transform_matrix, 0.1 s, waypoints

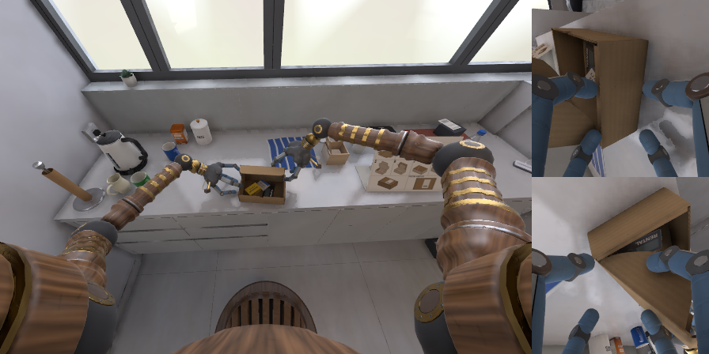R 709 -93 135, -3 49 -87, -21 85 48, 91, tips 0 -55 179, 56 0 179, -2 56 179, -55 0 179. L 681 155 54, -1 -82 -57, -70 41 -58, 81, tips 0 50 178, 50 0 179, 0 -50 178, -50 0 179. Base. Head 0 52. Camera 113 0 829, 62 0 -79, 0 -100 0
right matrix: -0.978 -0.208 -0.030 0.709 -0.196 0.849 0.490 -0.093 -0.076 0.485 -0.871 0.135; gripper: 0.091; thumb: 0.000 -0.055 0.179; index: 0.056 0.000 0.179; middle: -0.002 0.056 0.179; ring: -0.055 0.000 0.179
left matrix: -0.711 -0.703 -0.009 0.681 -0.395 0.411 -0.822 0.155 0.581 -0.581 -0.570 0.054; gripper: 0.081; thumb: 0.000 0.050 0.178; index: 0.050 0.000 0.179; middle: 0.000 -0.050 0.178; ring: -0.050 0.000 0.179
base: 0.000 0.000 0.000
head: -0.001 0.900

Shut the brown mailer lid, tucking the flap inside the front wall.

right matrix: -0.977 -0.208 -0.038 0.709 -0.201 0.853 0.481 -0.092 -0.067 0.478 -0.876 0.134; gripper: 0.092; thumb: 0.000 -0.055 0.180; index: 0.056 0.000 0.178; middle: 0.004 0.057 0.180; ring: -0.056 0.000 0.179
left matrix: -0.711 -0.704 -0.005 0.682 -0.400 0.410 -0.820 0.156 0.579 -0.580 -0.573 0.053; gripper: 0.080; thumb: 0.000 0.049 0.179; index: 0.048 0.002 0.179; middle: -0.002 -0.049 0.179
